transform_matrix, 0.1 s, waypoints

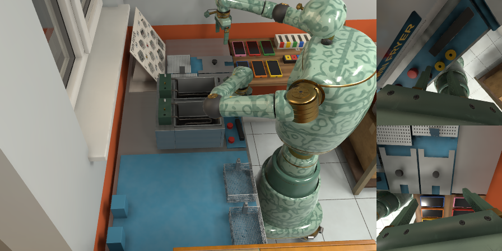R 587 -340 193, 0 0 -100, 70 -71 0, 110. L 342 5 60, 0 1 -100, -51 -86 -1, 40. Base. Camera 20 1121 1226, 31 -59 -75, -89 -46 -1
right matrix: 0.710 0.704 -0.001 0.587 0.704 -0.710 0.003 -0.340 0.001 -0.003 -1.000 0.193; gripper: 0.110
left matrix: 0.861 -0.508 0.001 0.342 -0.508 -0.861 0.006 0.005 -0.002 -0.006 -1.000 0.060; gripper: 0.040
base: 0.000 0.000 0.000

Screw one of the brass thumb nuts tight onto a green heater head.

left matrix: 0.862 -0.507 0.003 0.342 -0.507 -0.862 0.004 0.006 0.000 -0.005 -1.000 0.057
